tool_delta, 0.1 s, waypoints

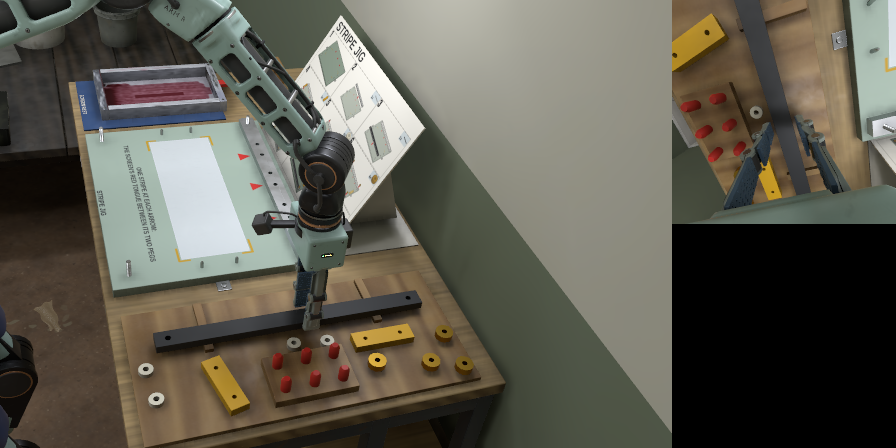R 59 895 883, 0 100 0, -32 0 95, 41. Base. Camera 943, 7 63 77, 99 -12 0

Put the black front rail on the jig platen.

R500500506500500500500 B500500500
